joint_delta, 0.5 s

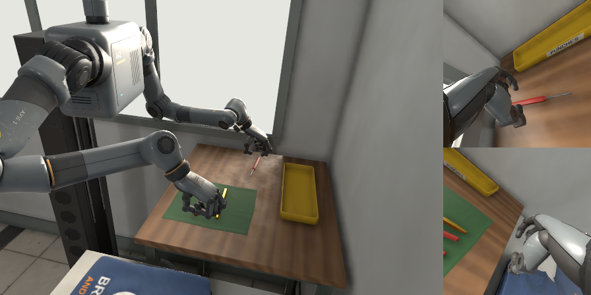R joints -21 62 -21 140 9 -65 61, 408 -278 124, 0 -1 -100, 99 -13 0, 20, tips 17 21 108, 26 71 109, 6 44 75, -13 40 67. L joints 5 18 -22 102 -3 -69 36, 558 211 49, -1 1 -100, -99 -13 1, 19, tips 17 -22 108, 26 -71 109, 6 -44 75, -13 -40 67. Torso joints 810. Base. Camera 495 -880 651, -7 88 -47, 99 10 5

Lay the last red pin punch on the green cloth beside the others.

R500500500500501501499501t500500500i500500500m500500499r500500500 L501488493444485550516501t500500500i500500500m500500500r500500500 B500500500
